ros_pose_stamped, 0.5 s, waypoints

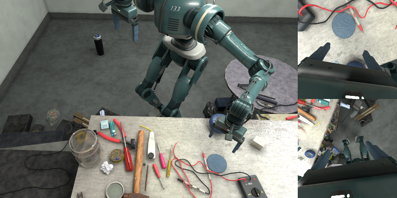R 415 40 1177, 0 0 -100, 0 -100 0, 110. L 358 593 873, 13 4 -99, 9 -100 -3, 102. Camera 898 690 1699, -44 -46 -77, -73 69 1
right_pose: {position: {x: 0.4146, y: 0.0398, z: 1.1773}, orientation: {x: -1.000, y: 0.000, z: 0.000, w: 0.001}}
right_gripper: {position: 0.1100}
left_pose: {position: {x: 0.3576, y: 0.5930, z: 0.8729}, orientation: {x: -0.997, y: -0.043, z: -0.066, w: 0.017}}
left_gripper: {position: 0.1024}

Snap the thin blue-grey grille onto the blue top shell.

right_pose: {position: {x: 0.4142, y: 0.0397, z: 1.1771}, orientation: {x: -1.000, y: 0.000, z: 0.000, w: 0.001}}
left_pose: {position: {x: 0.3857, y: 0.6171, z: 0.8726}, orientation: {x: -1.000, y: 0.003, z: -0.029, w: 0.006}}
left_gripper: {position: 0.1010}
